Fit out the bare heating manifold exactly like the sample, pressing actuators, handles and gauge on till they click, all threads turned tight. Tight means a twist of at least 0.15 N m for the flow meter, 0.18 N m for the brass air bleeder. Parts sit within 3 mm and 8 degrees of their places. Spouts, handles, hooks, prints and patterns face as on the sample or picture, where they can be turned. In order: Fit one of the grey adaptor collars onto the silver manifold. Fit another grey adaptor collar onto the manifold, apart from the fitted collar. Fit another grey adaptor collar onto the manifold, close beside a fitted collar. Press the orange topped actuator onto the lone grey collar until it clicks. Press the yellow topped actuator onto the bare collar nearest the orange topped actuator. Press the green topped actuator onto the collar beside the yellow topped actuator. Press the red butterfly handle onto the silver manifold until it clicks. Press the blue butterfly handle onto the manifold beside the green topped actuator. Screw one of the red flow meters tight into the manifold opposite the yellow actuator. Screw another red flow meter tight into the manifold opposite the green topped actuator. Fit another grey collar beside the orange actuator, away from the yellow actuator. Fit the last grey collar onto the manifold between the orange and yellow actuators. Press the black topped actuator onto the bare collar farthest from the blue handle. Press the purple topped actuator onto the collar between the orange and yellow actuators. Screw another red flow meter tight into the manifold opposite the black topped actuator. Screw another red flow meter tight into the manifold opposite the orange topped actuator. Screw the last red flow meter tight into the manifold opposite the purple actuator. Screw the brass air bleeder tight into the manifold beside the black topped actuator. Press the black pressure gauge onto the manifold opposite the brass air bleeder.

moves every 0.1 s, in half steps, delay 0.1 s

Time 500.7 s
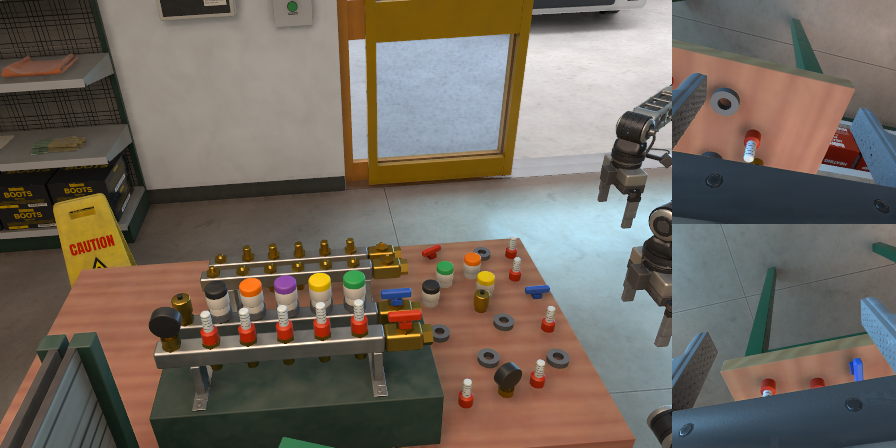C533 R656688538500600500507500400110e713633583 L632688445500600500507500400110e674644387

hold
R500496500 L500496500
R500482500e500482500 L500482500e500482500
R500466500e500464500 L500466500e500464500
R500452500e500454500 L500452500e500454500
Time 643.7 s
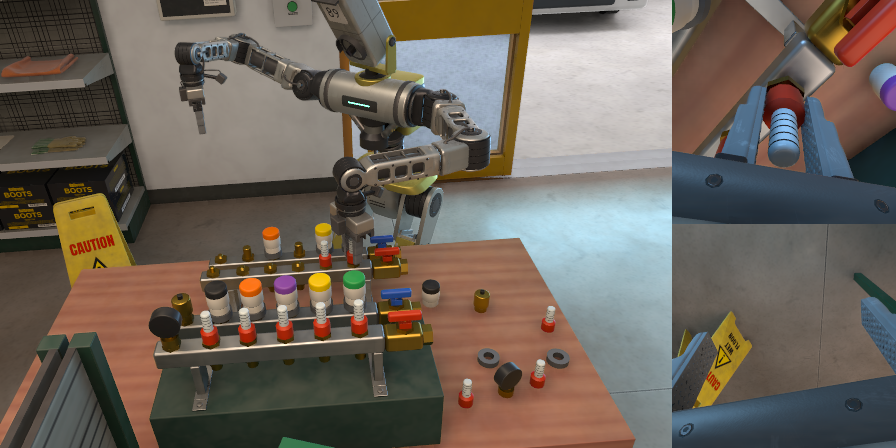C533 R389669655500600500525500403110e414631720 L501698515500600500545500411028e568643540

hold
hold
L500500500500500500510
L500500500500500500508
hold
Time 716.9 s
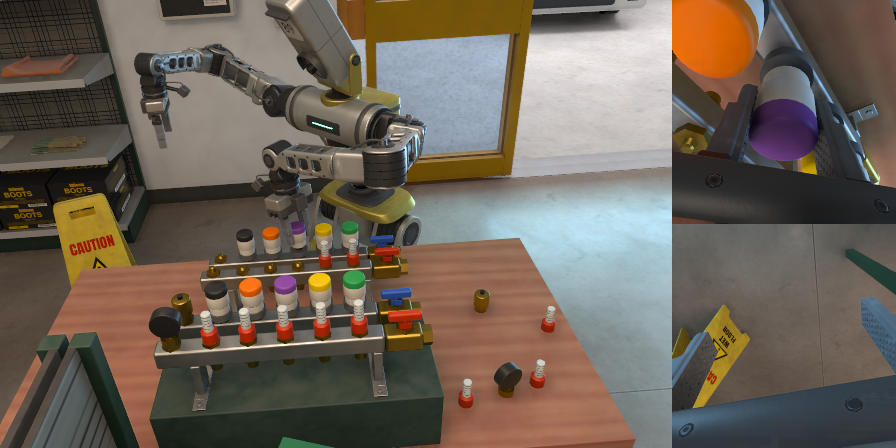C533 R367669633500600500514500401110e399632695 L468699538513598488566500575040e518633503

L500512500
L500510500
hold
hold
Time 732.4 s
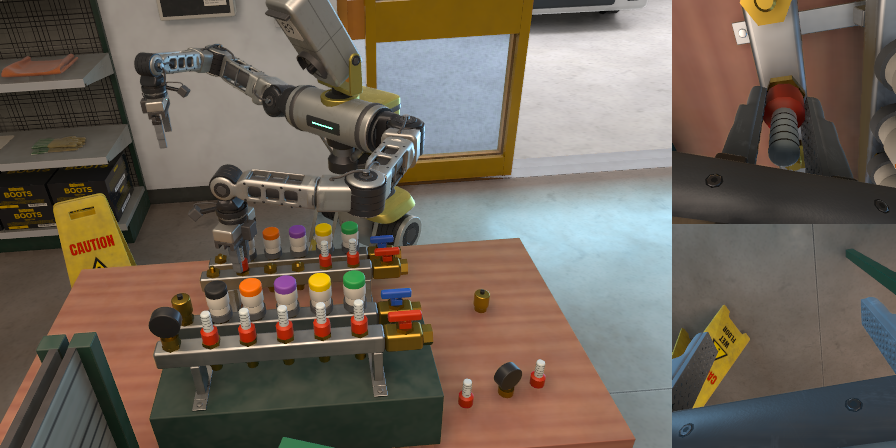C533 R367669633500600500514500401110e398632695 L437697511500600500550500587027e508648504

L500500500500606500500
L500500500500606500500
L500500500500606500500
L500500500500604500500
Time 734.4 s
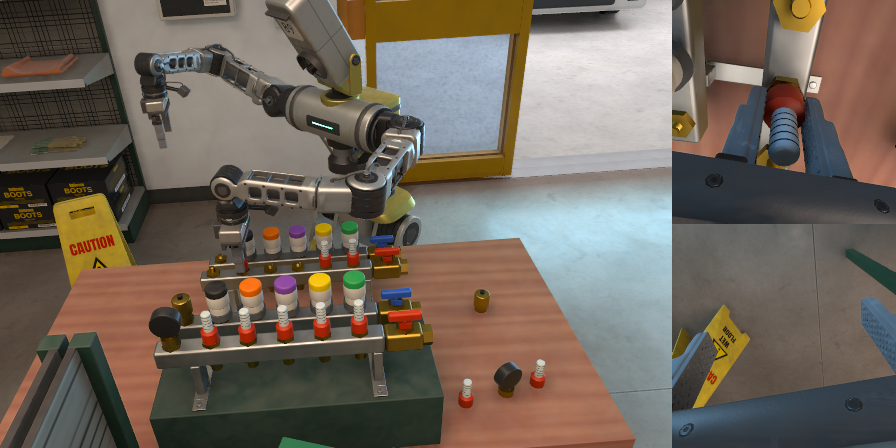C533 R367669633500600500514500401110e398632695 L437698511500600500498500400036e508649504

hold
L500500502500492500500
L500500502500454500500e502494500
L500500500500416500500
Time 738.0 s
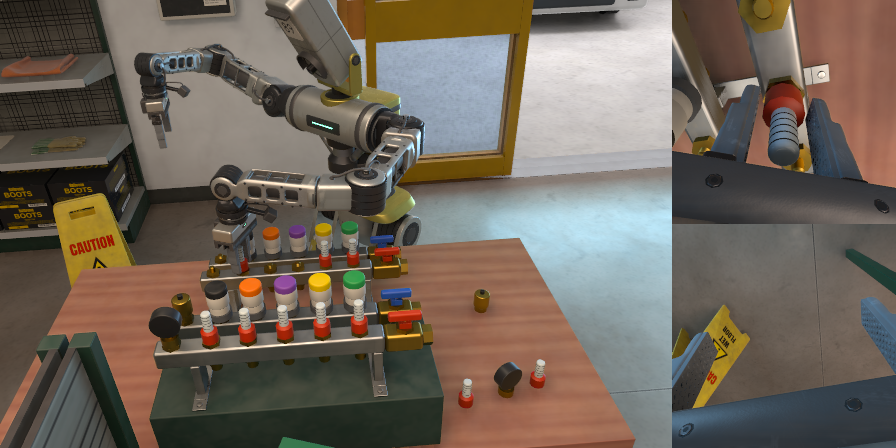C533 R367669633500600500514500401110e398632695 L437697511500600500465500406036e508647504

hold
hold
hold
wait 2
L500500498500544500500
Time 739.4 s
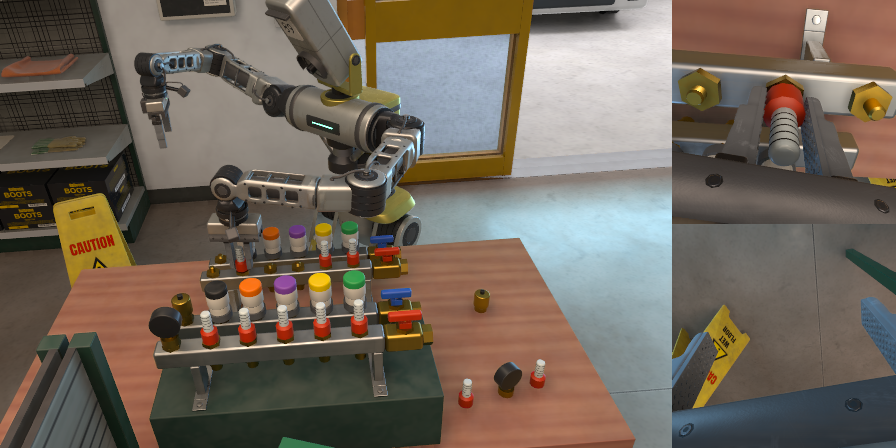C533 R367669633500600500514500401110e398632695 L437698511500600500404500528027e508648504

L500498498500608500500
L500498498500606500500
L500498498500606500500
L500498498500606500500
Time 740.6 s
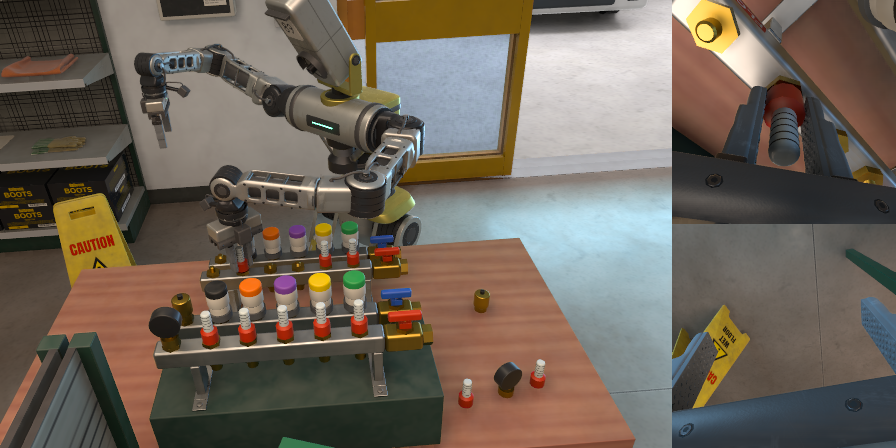C533 R367669633500600500514500401110e398632695 L437698511500600500589500546027e508649504

L500498498500606500500e504494500
L500496498500606500500
L500496498500606500500
L500496500500608500500
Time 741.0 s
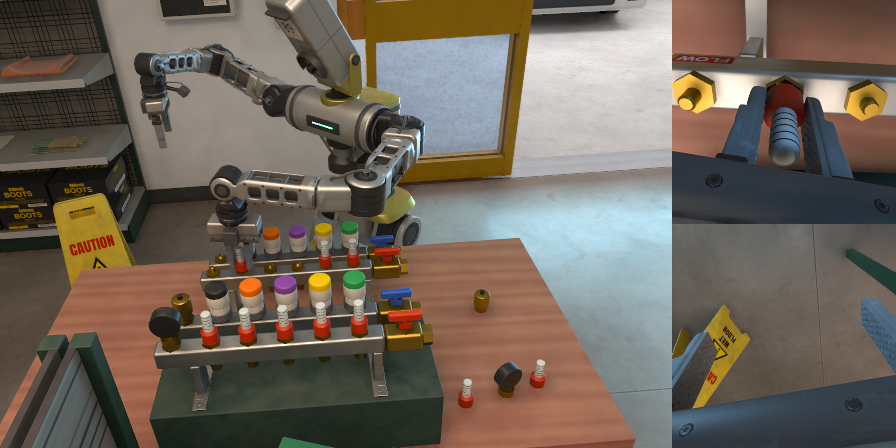C533 R367670633500600500514500401110e398632695 L437698511500600500595500470027e508648504

L500496500500608500500
L500496500500606500500
L500496498500606500500
L500496498500606500500
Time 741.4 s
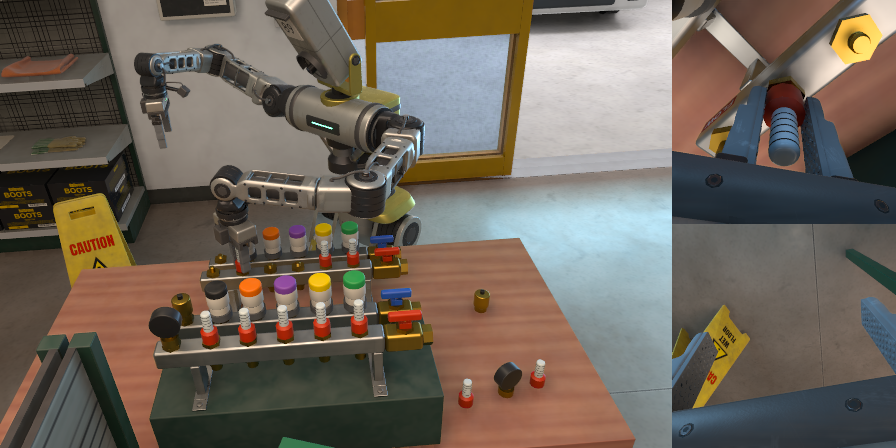C533 R367669633500600500514500401110e398632695 L437698511500600500545500411027e508648504

L500496498500600500500
L500496498500562500500
L500496498500522500500
L500496498500504500500
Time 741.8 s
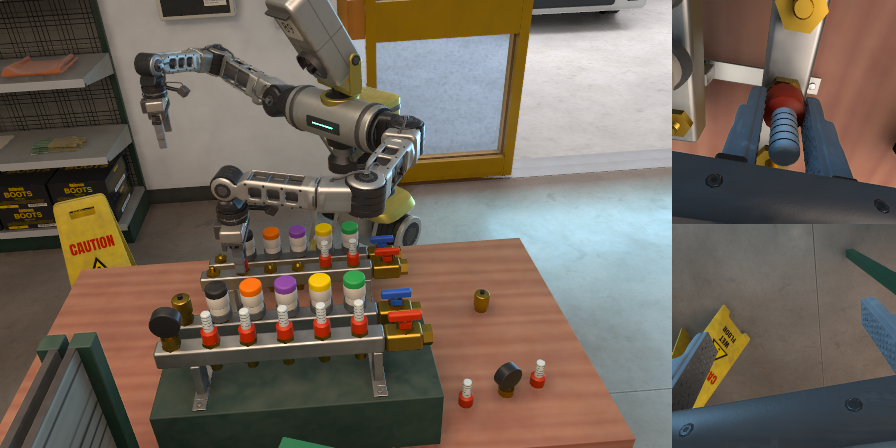C533 R367669633500600500514500401110e398632695 L437698511500600500499500400027e508649504

hold
hold
L500496498500498500510
L500496498500498500509
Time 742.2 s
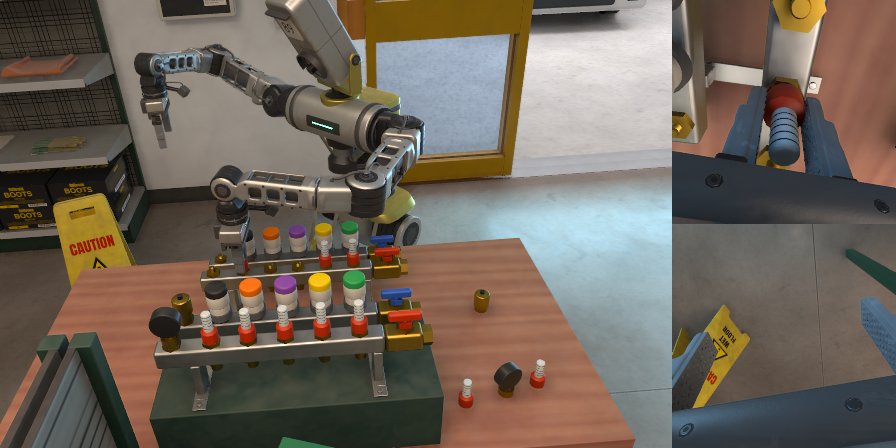C533 R367670633500600500514500401110e398632695 L437698511500600500498500400036e508648504

hold
L500500502
L500500502500492500500
L500500502500456500500
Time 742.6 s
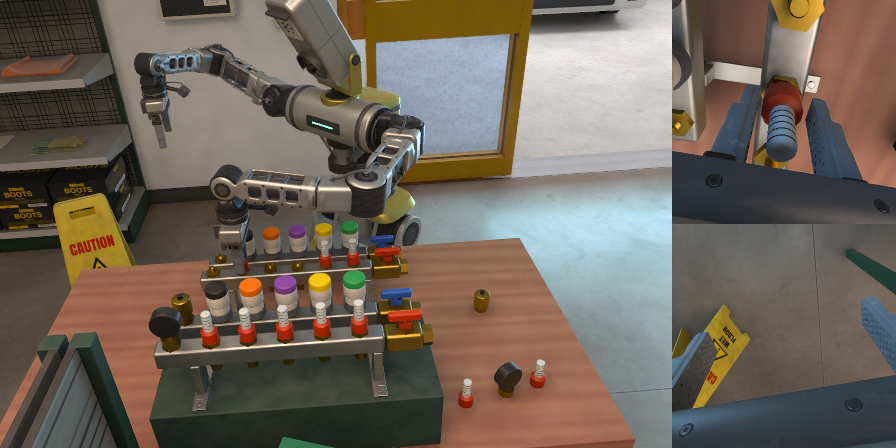C533 R367670633500600500514500401110e398632695 L437697511500600500501500400036e508648504

L500502500500416500500
L500502500500398500500
L500500500500394500500
L500500500500394500500
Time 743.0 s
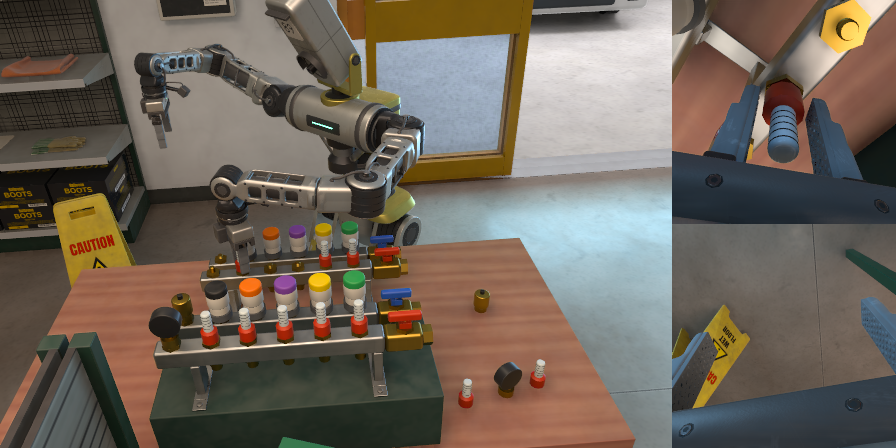C533 R367670633500600500514500401110e398632695 L437697511500600499564500423036e508648504

L500500500500394500500e504496500
L500500500500394500500
L500500500500394500500
L500502500500394500500
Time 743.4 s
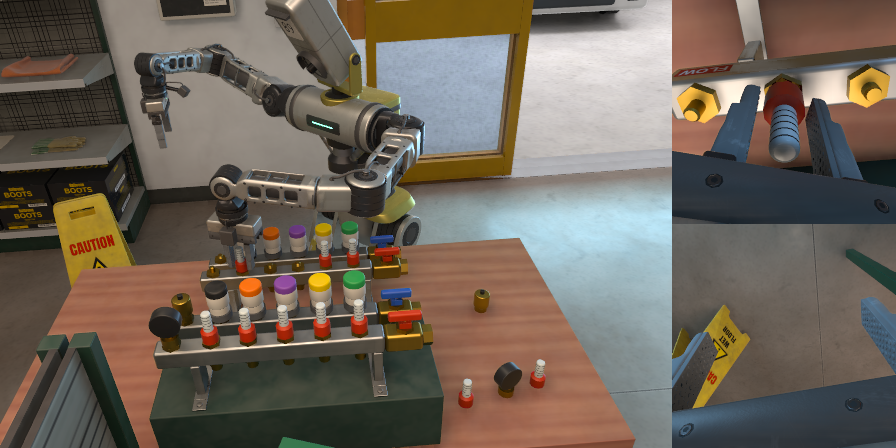C533 R367670633500600500514500401110e398632695 L437697511500600499600500492036e508648504

L500500500500392500500
L500500500500392502500
L500500500500394502500
L500500500500394500500
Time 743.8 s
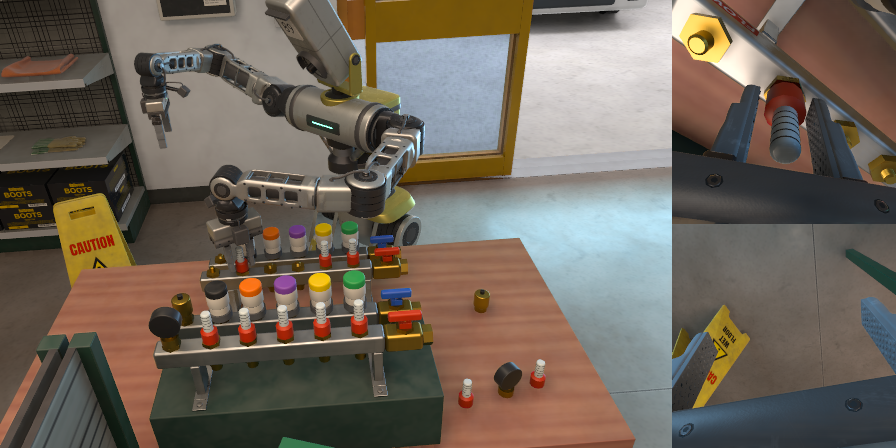C533 R367670633500600500514500401110e398632695 L437698511500600500576500565036e508648504

L500500500500394500500
L500502500500394500500e502496500
L500502500500394500500
L500500500500392500500
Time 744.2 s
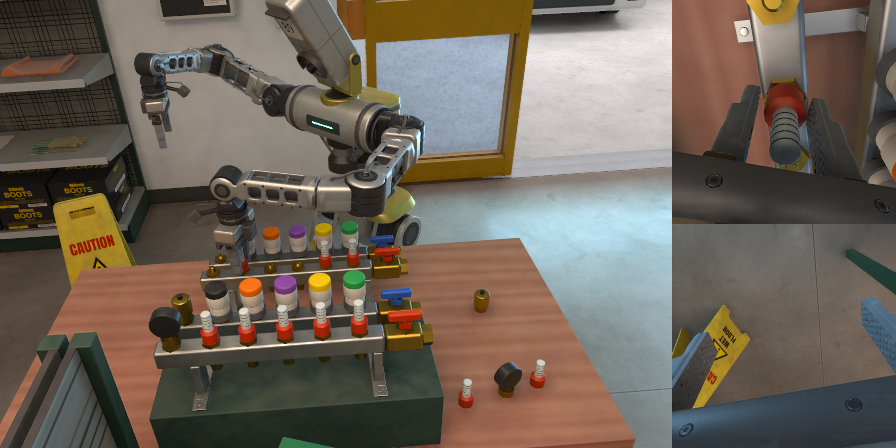C533 R367669633500600500514500401110e398632695 L437698511500600500507500600036e508648504

L500500502500394500500
L500500500500394500500
L500500500500394500500
L500500500500394500500
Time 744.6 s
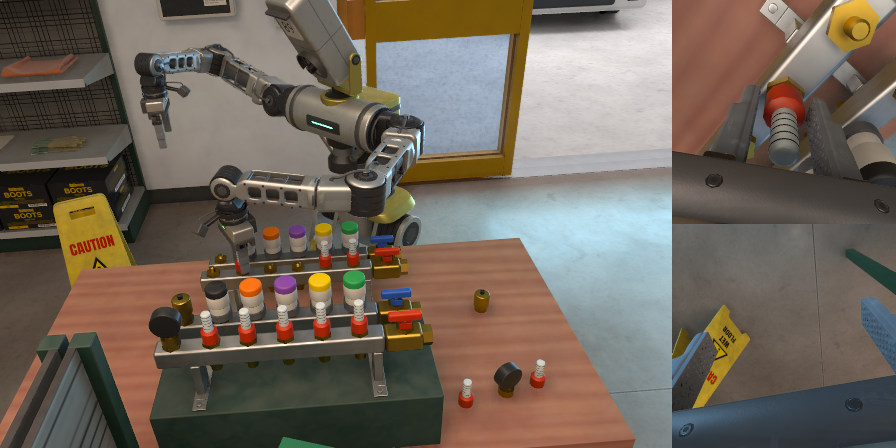C533 R367669633500600500514500401110e398632695 L437698511500600500434500575036e508648504

L500500500500394500500
L500500500500392500500e504496500
L500500500500392500500
L500500500500394500500
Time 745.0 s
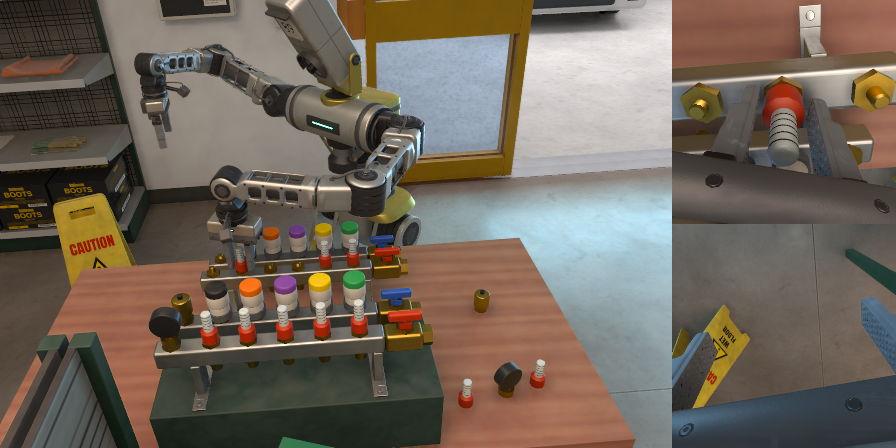C533 R367670633500600500514500401110e398632695 L437698511500600500400500505036e508648504

L500500500500394500500
L500500500500394500500
L500500500500394500500
L500500500500394500500
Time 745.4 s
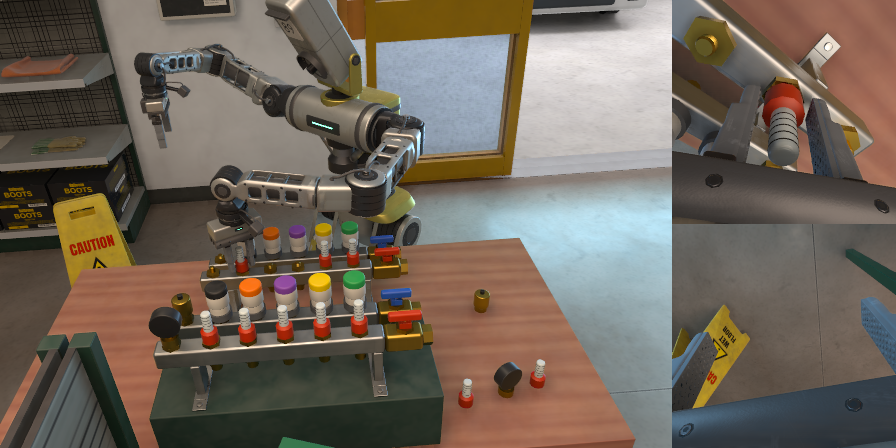C533 R367669633500600500514500401110e398632695 L437698511500600500426500433036e508648504

L500500500500400500500
L500500500500436500500
hold
hold
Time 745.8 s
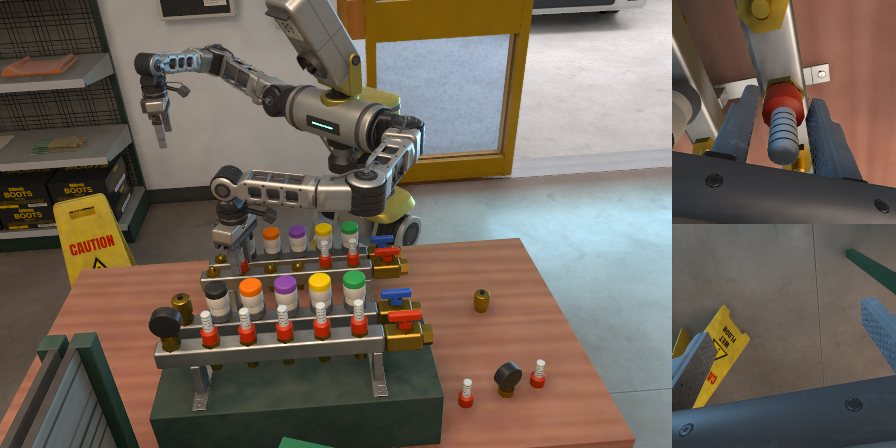C533 R367669633500600500514500401110e398632695 L437698511500600500466500406036e508648504

L500500500502500500464
hold
hold
hold
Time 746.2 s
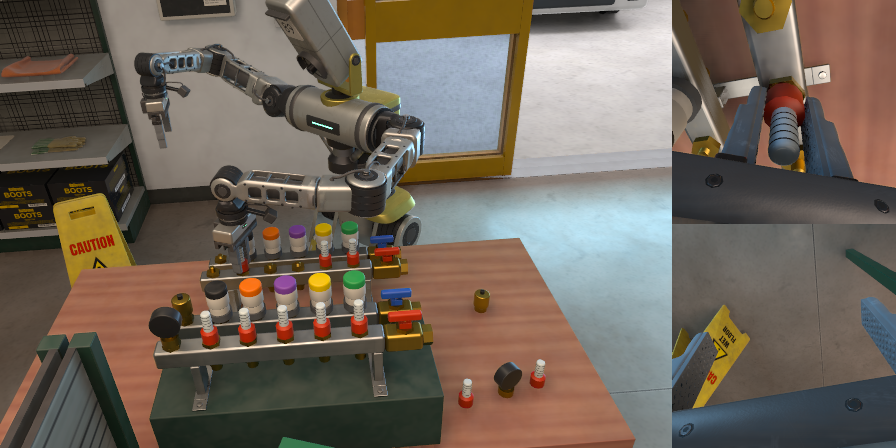C533 R367669633500600500514500401110e398632695 L437698511500600500466500406028e508648504

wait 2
L500500498500544500500
L500500498500588500500
L500500498500606500500
L500500498500606500500
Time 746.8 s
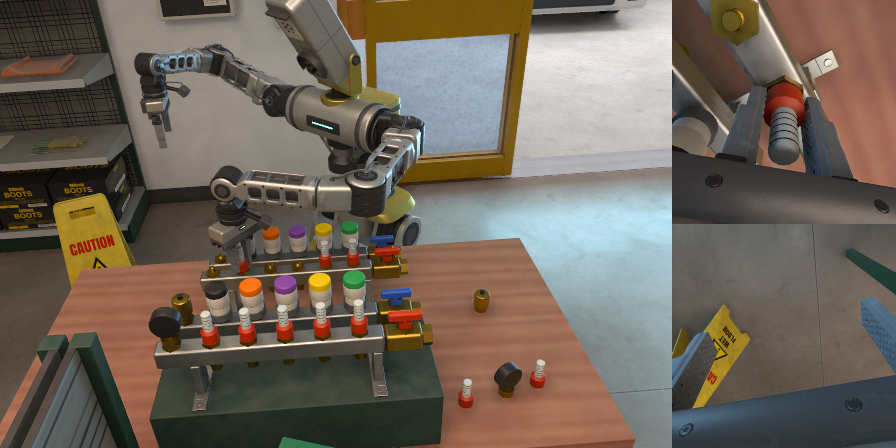C533 R367669633500600500514500401110e398632695 L437698511500600500424500435028e508648504

L500500498500606500500e504496500
L500500498500606500500
L500500498500608500500
L500500498500608500500
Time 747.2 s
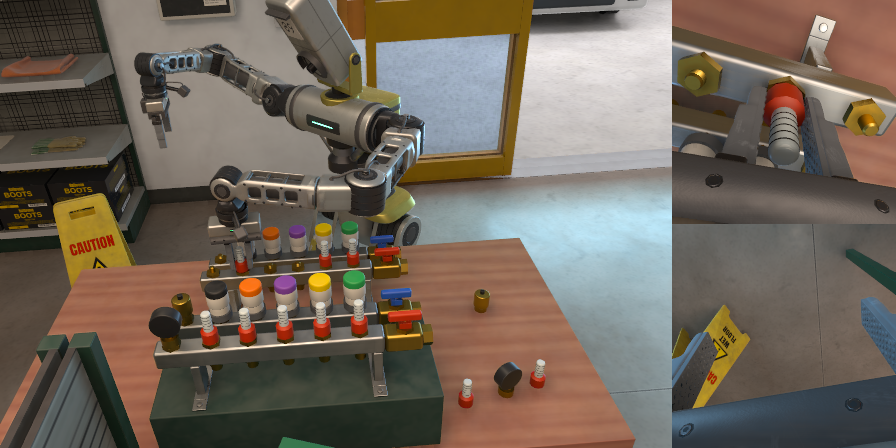C533 R367670633500600500514500401110e398632695 L437698511500600500400500509028e508648504

L500500498500606500500
L500500498500606500500
L500500498500608500500
L500500498500608500500
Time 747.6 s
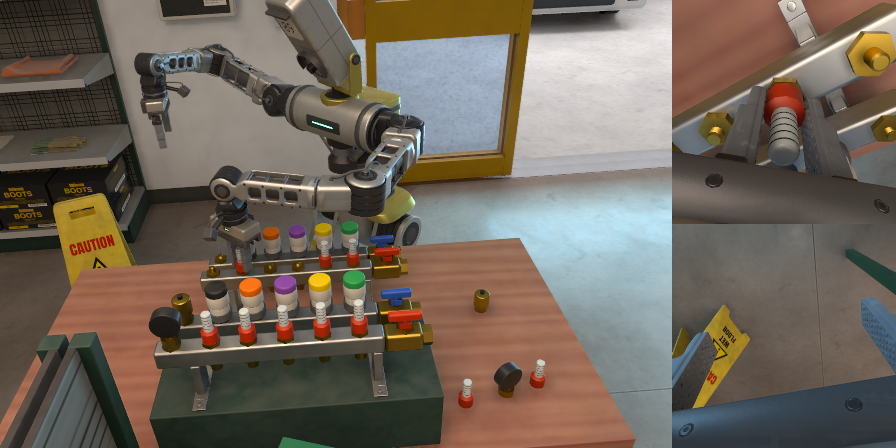C533 R367669633500600500514500401110e398632695 L437698511501600500436500577028e508648504

L500498498500606500500
L500498498500606500500
L500498498500606500500
L500498498500608500500
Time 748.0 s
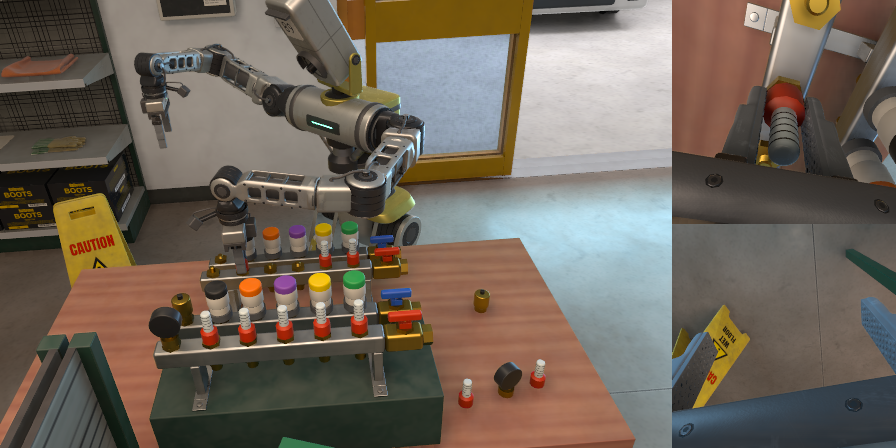C533 R367669633500600500514500401110e398632695 L437698511500600500510500600028e508648504

L500498498500608500500
L500498498500606500500
L500498498500606500500
L500498500500606500500
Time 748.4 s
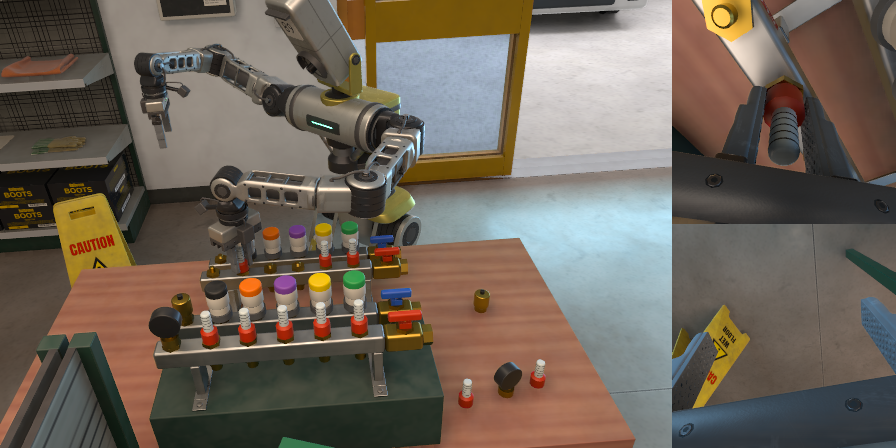C533 R367669633500600500514500401110e398632695 L437698511500600500584500555028e508648504

L500498500500606500500
L500498500500608500500
L500498500500608500500
L500498500500606500500
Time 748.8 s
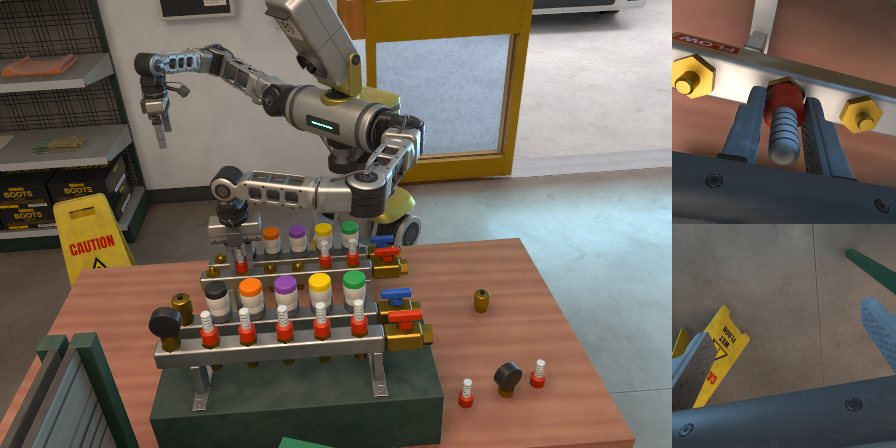C533 R367670633500600500514500401110e398632695 L437698511500600500599500488028e508649504

L500496500500606500500
L500496500500606500500
L500496500500606500500
L500496500500606500500
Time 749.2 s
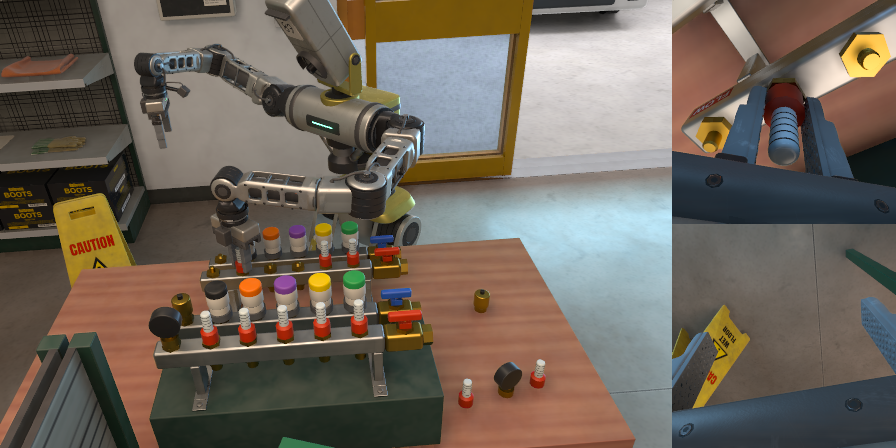C533 R367670633500600500514500401110e398632695 L437698511500600500562500421028e509649504

L500496500500608500500
L500496500500600500500
L500496500500562500500
L500496498500524500500
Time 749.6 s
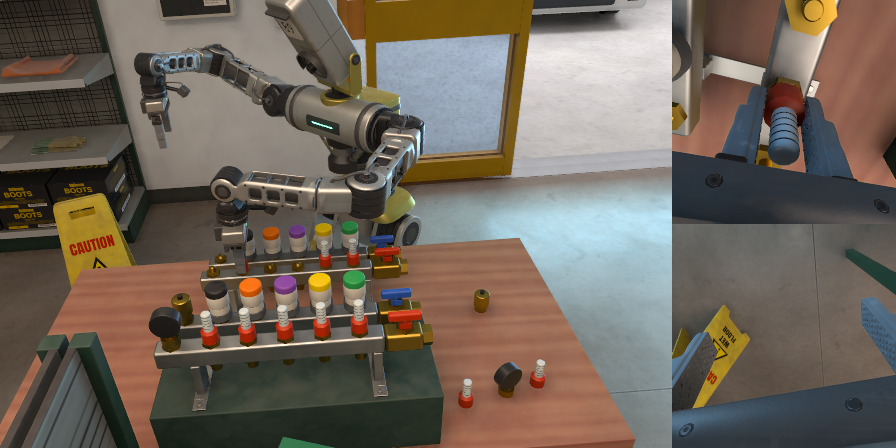C533 R367670633500600500514500401110e398632695 L437698511500600500501500400028e508649504

hold
hold
L500496498500498500510
L500496498500498500508
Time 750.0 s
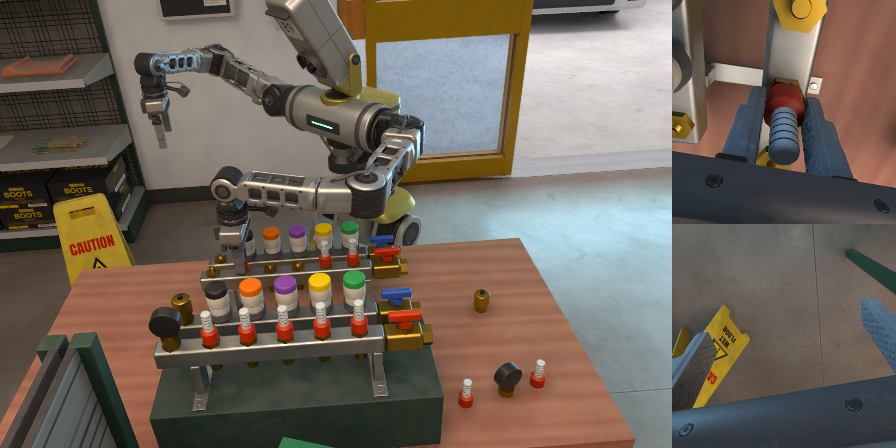C533 R367669633500600500514500401110e398632695 L437698511500600500498500400036e508649504

hold
L502502502
L502502502500494500500
L500502500500456500500
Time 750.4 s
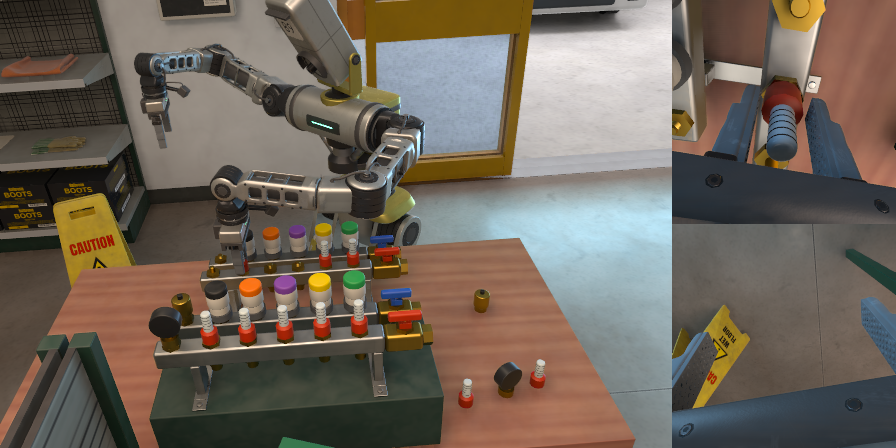C533 R367670633500600500514500401110e398632695 L437698511499600500500500400036e509649504

L500500500500418500500
L500500500500398500500
L500500500500394500500e502494500
L500502500500394500500
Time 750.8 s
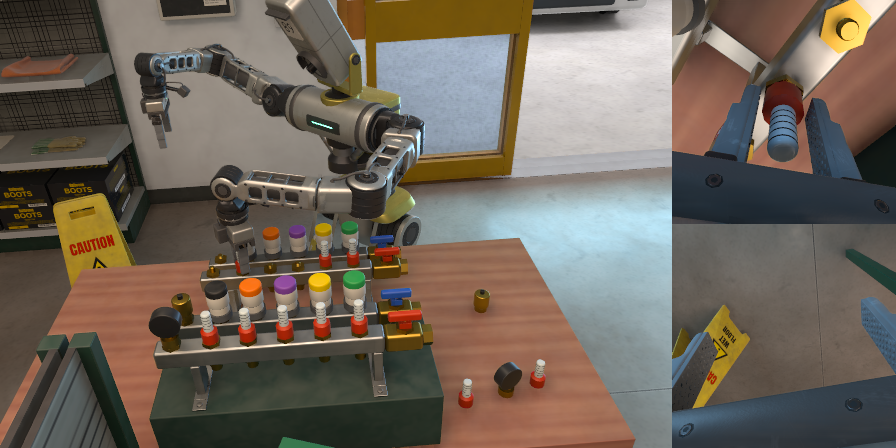C533 R367669633500600500514500401110e398632695 L437698511499600500564500423036e509648504

L500500500500396500500
L500502500502396500500
L500500500502394500500
L500500500500394500500
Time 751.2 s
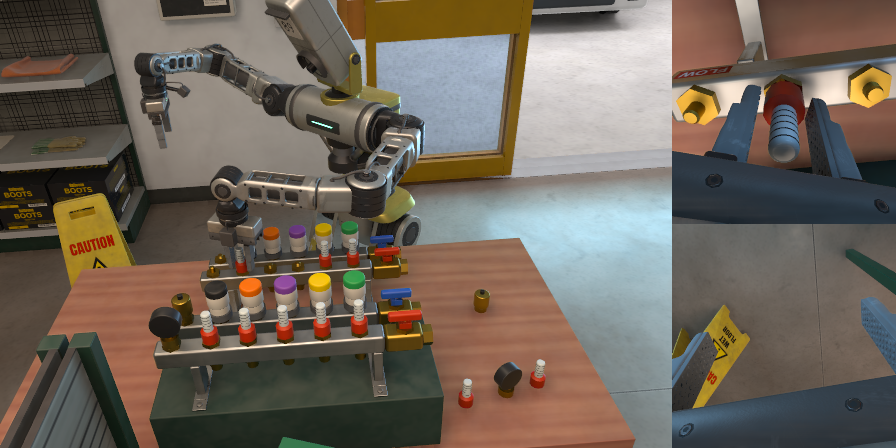C533 R367670633500600500514500401110e398632695 L437698511500600500600500490036e508648504

L500500502500396500500
L500500502500396500500
L500500500500394500500
L500500498500394500500
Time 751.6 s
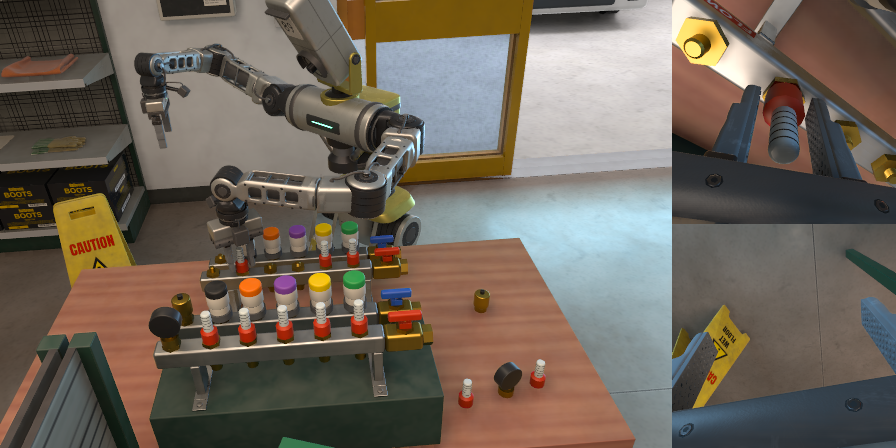C533 R367670633500600500514500401110e398632695 L437698511500600500577500563036e508649504

Re500500498 L500500500500394500500e500494500
L500500500500394500500
L500500500500396500500
L500502500500396500500
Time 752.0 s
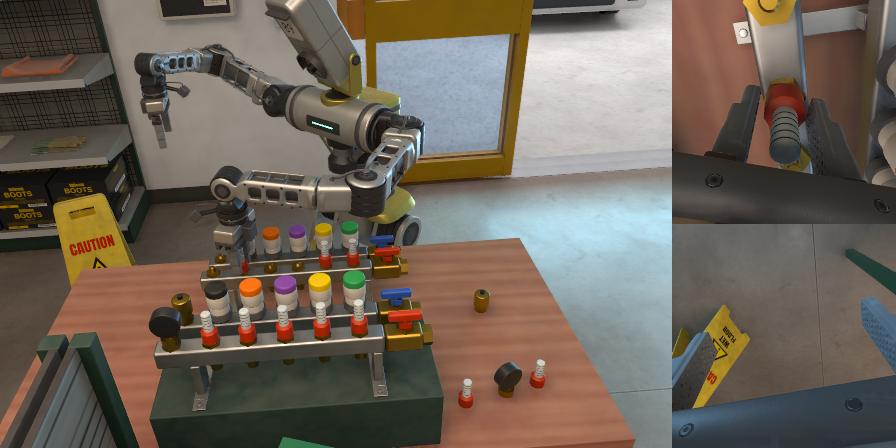C533 R367669633500600500514500401110e398632695 L437698511500600500510500599036e508648504

L500502500500394500500
L500500500500394500500
L500500500500394500500
L500500500500394500500
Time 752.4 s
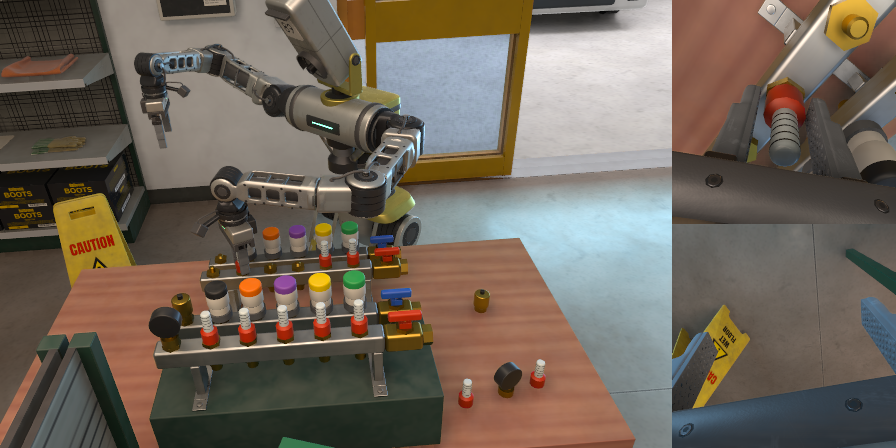C533 R367669633500600500514500401110e398632695 L437698511500600500437500578036e508648504

L500500500500396500500
L500500500500396500500
L500502500500394500500
L500502500500394500500e502496500
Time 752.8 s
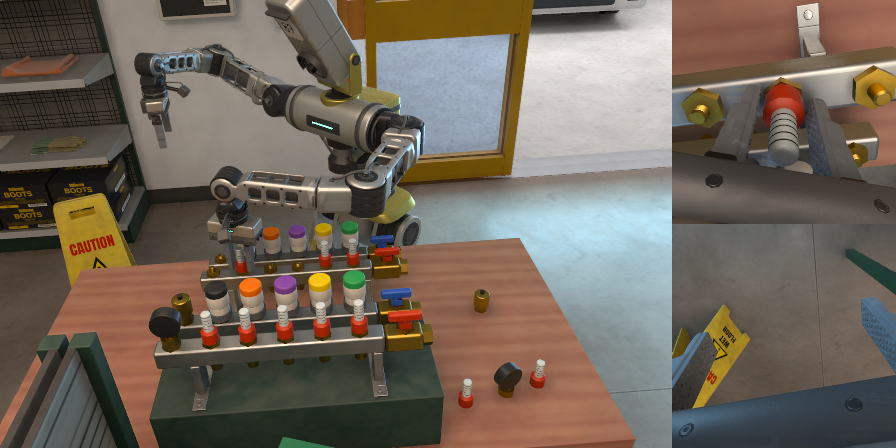C533 R367669633500600500514500401110e398632695 L437698511500600500401500510036e508648504

L500500500500402500500
L500498500500438500500
L500500500
hold
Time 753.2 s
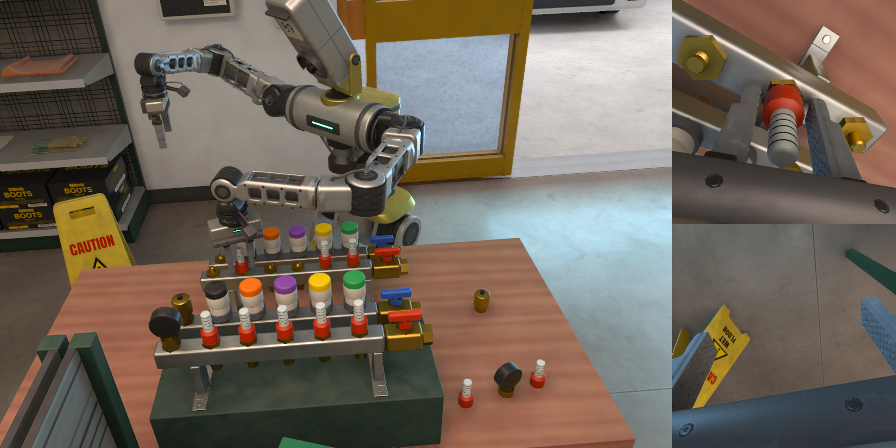C533 R367670633500600500514500401110e398632695 L437698511500600500407500464036e508648504

L500500500500500500464
hold
hold
hold
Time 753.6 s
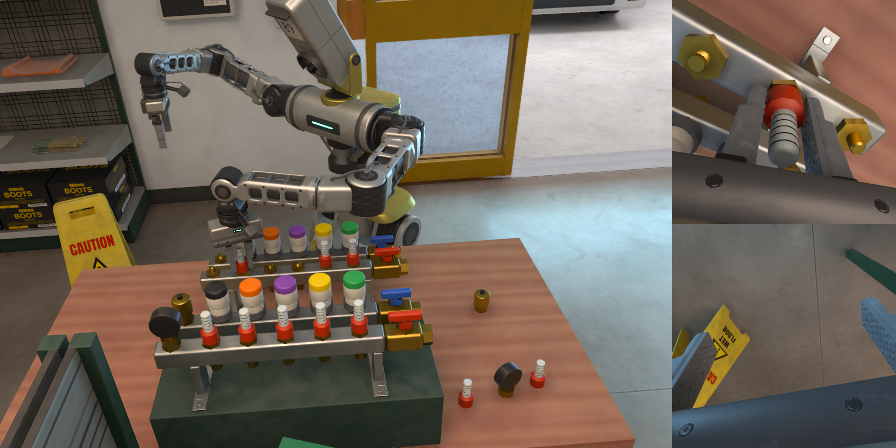C533 R367669633500600500514500401110e398632695 L437698511500600500407500464027e509648504

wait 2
L500500500500544500500
L500500500500588500500
L500500500500604500500
L500500500500606500500
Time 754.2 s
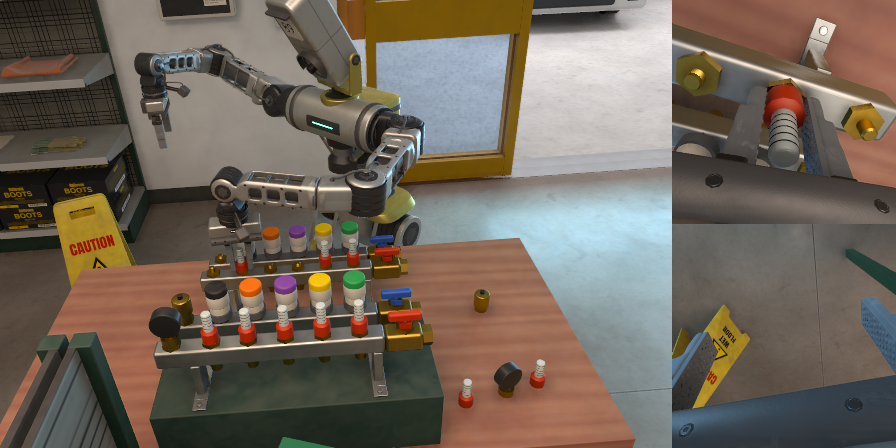C533 R367669633500600500514500401110e398632695 L437698511500600500400500503028e508648504

L500500500500612500500
L500500502500612500500
L502500502500614500500
L502500502500614500500
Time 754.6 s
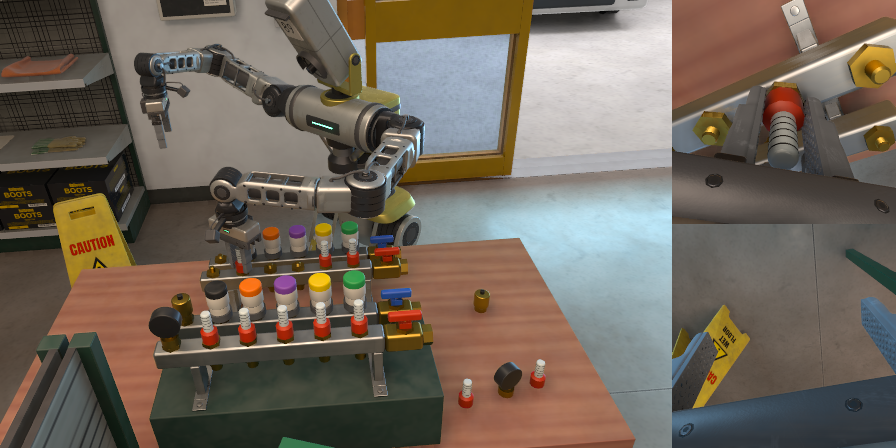C533 R367670633500600500514500401110e398632695 L436698511500600500429500570029e508648504

L504500502500616500500
L504500502500614500500
L504500500500612500500
L502500498500614500500
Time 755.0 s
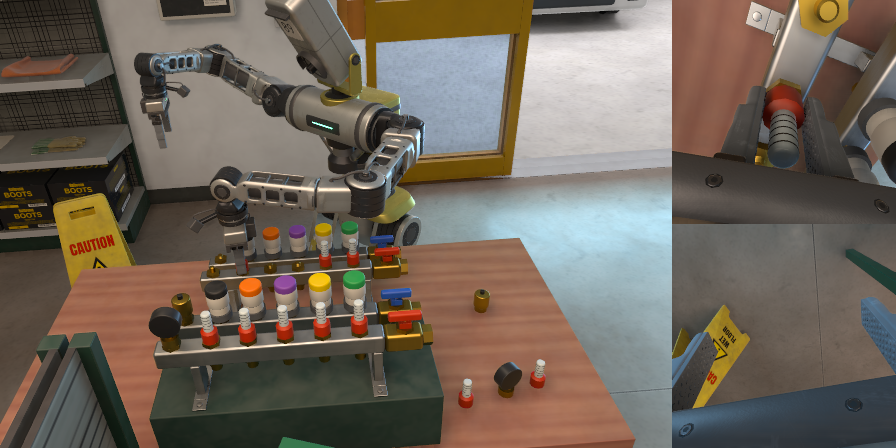C533 R367670633500600500514500401110e398632695 L437698511500600500500500600028e508649504

L502500498500614500500
L502500498500612500500
L502500498500614500500
L500500498500614500500
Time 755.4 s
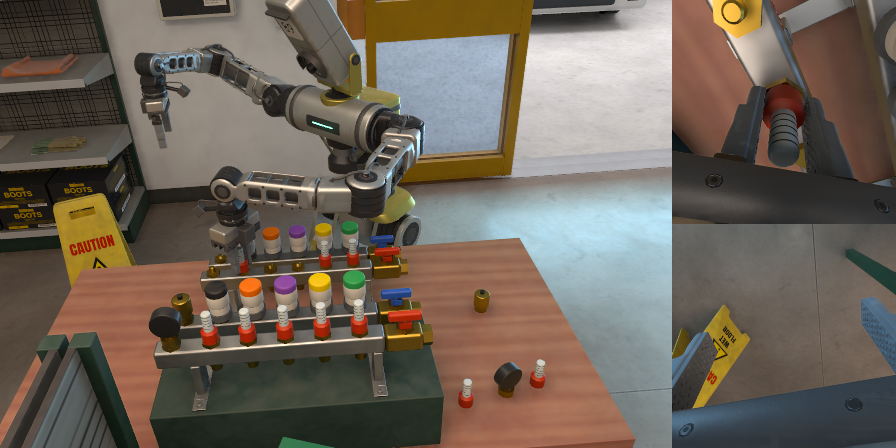C533 R367669633500600500514500401110e398632695 L437698511500600500570500571029e508649504

L500500498498616500500
L500500498500614500500
L500500498500612500500
L500500500500614500500
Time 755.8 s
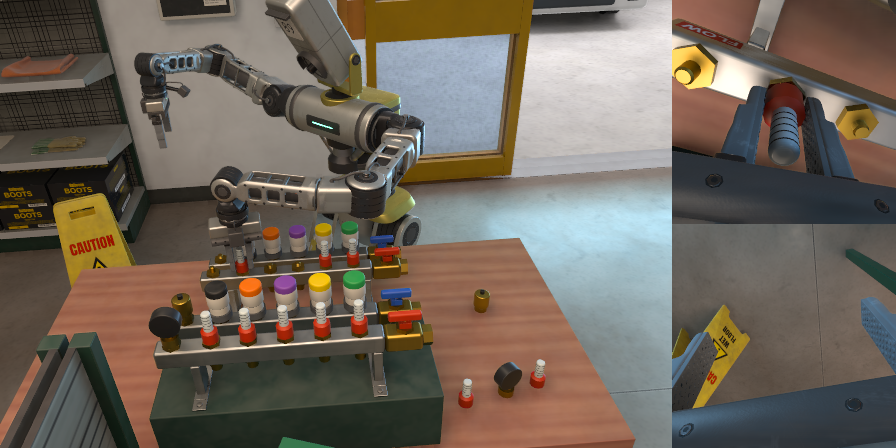C533 R367669633500600500514500401110e398632695 L437698511500600500600500500028e508649504

L500500502500614500500
L500498502500614500500
L502500502500614500500
L502500502500614500500
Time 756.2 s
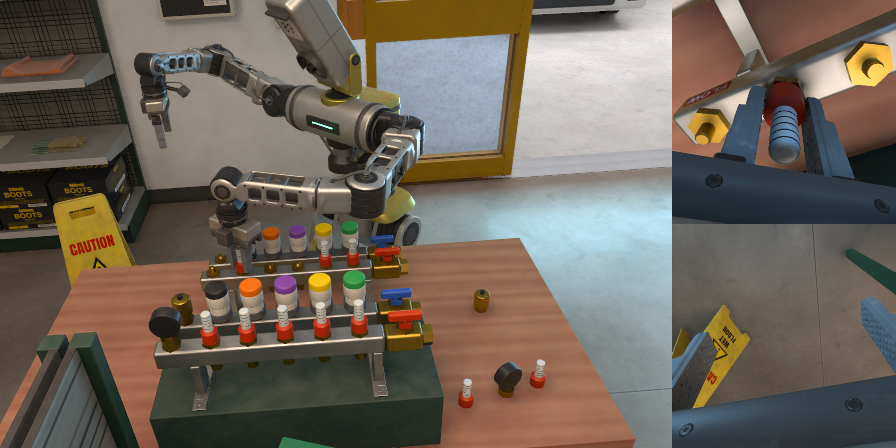C533 R367670633500600500514500401110e398632695 L436698511500600500571500430028e508649504

L502500502500616500500
L502500500500606500500
L500500498500570500500
hold
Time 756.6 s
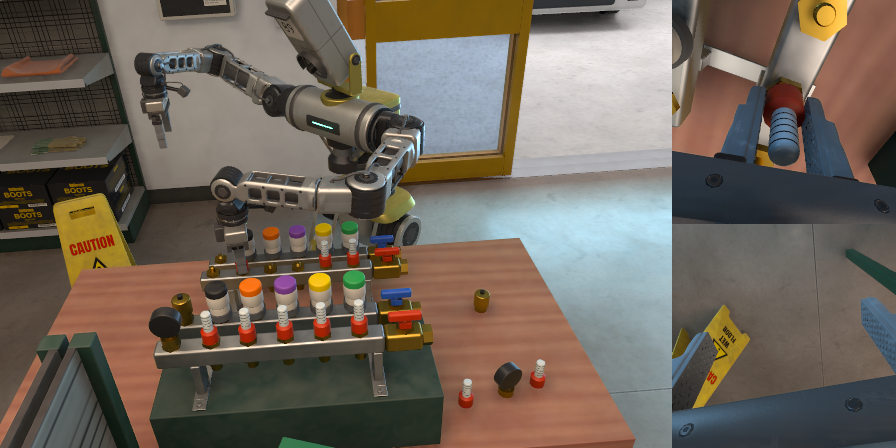C533 R367669633500600500514500401110e398632695 L437698511500600500507500400028e508649504

hold
hold
L502500500500506500510
hold
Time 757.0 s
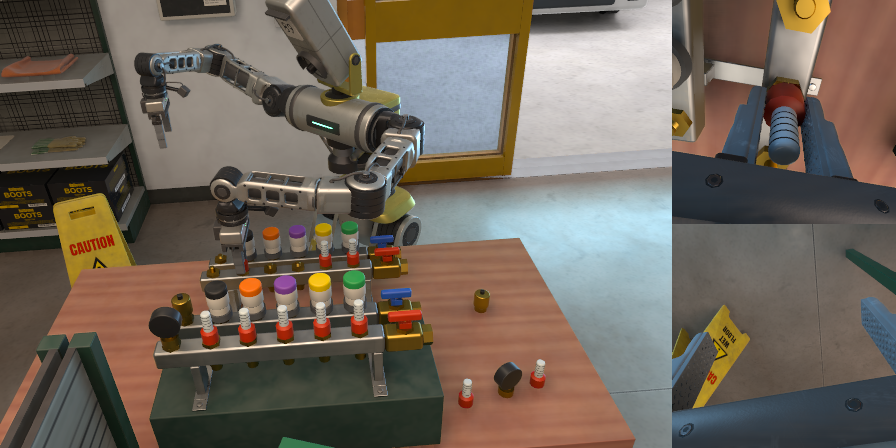C533 R367670633500600500514500401110e398632695 L437698511500600500501500400030e508649504

hold
hold
hold
hold
